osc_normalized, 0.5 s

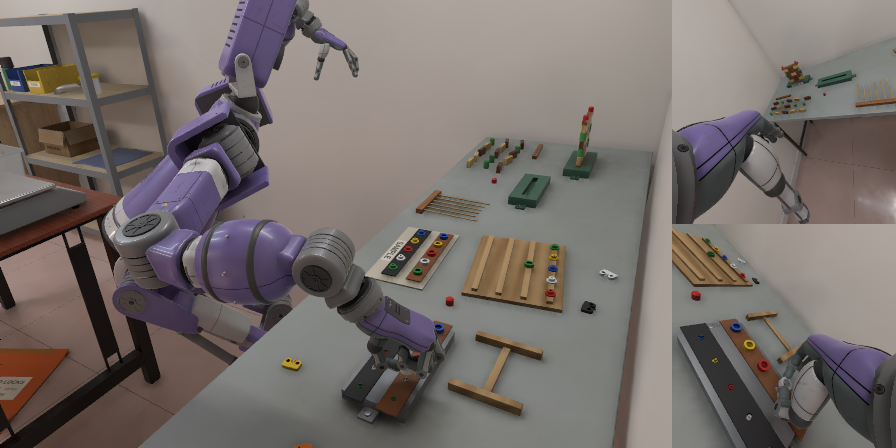R 345 -645 35, 0 0 -100, 97 -25 0, 5, tips 17 32 106, 18 61 108, 7 43 68, -10 42 59. L 391 349 309, 0 0 -100, -100 0 0, 96, tips 15 12 123, 21 -106 124, 4 -106 125, -13 -107 122. Camera 202 -1178 541, 9 90 -43, 99 -13 -6

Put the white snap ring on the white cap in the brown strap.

[-0.001, 0.005, -0.086, 0.000, 0.000, 0.000, 0.94, 0.000, 0.000, 0.000, 0.000, 0.000, 0.000, 0.000, 0.000, 0.000, 0.000, 0.000, 0.000, 0.000, 0.000, 0.000, 0.000, 0.000, 0.000, -1.00, 0.000, 0.000, 0.000, 0.000, 0.000, 0.000, 0.000, 0.000, 0.000, 0.000, 0.000, 0.000]
